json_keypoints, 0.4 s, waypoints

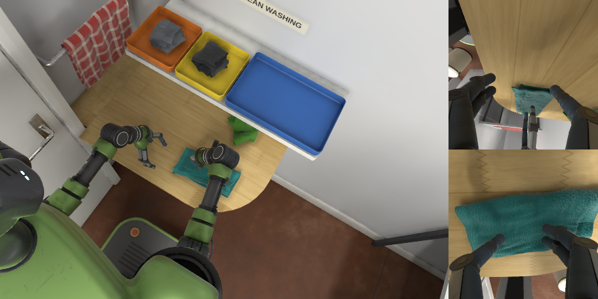R 493 -67 49, 1 -1 -100, 7 -100 1, 60, tips 0 -39 145, 12 38 146, -12 38 146. L 437 122 60, 0 -49 -87, 100 7 -4, 89, tips 0 54 145, 12 -53 147, -12 -53 146. Base. Camera 118 -215 1284, 37 9 -93, 50 -86 11
{"right": {"points": [491.3, -65.9, 168.7, 489.9, -27.5, 48.2, 495.7, -107.2, 49.2], "thumb": [0.0, -39.0, 145.3], "index": [11.5, 38.3, 146.2], "middle": [-11.5, 37.5, 146.4]}, "left": {"points": [436.9, 180.5, 165.1, 491.6, 126.3, 58.1, 382.7, 118.2, 62.4], "thumb": [0.0, 53.6, 145.2], "index": [11.5, -52.8, 146.8], "middle": [-11.5, -52.8, 146.4]}, "base": [0.0, 0.0, 0.000]}

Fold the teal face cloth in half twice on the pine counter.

{"right": {"points": [493.1, -65.3, 161.6, 491.6, -26.4, 41.1, 497.7, -107.0, 42.1], "thumb": [0.0, -39.3, 145.3], "index": [11.5, 38.0, 146.2], "middle": [-11.5, 37.7, 146.4]}, "left": {"points": [436.9, 182.6, 165.7, 491.7, 127.7, 59.1, 382.7, 119.4, 63.4], "thumb": [0.0, 53.9, 145.2], "index": [11.5, -52.7, 146.5], "middle": [-11.5, -52.5, 146.3]}, "base": [-0.2, -0.1, 0.000]}
